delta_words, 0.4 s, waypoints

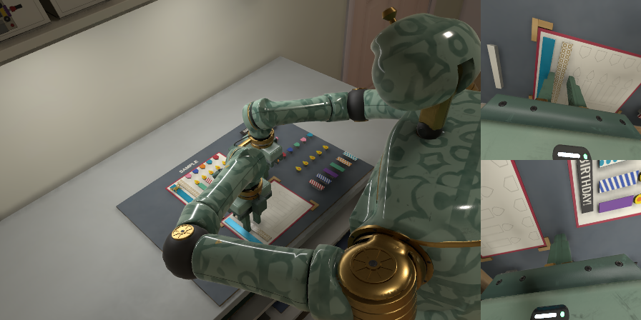R -5 875 895, 0 100 0, -70 0 72, 0. L -43 873 715, 0 100 0, 72 0 69, 25. Base. Camera 893, -6 67 74, 100 8 0

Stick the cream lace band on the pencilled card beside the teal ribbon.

R down 5 away 1 tipaway 0 L left 2 up 2 tipaway 0 close 6 B500500500
